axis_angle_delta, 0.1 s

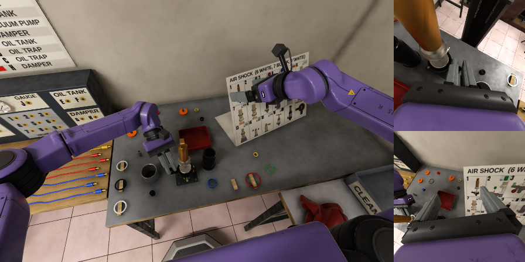R 517 -266 288, 71 34 -62, 43 -90 0, 94. L 397 17 88, -67 -23 -70, -32 95 0, 12. Base. Camera 123 -17 651, 59 -13 -80, -22 -98 0

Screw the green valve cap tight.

right position: 0.0 0.0 0.0
left position: 0.0 0.0 0.0; gripper: 2.7
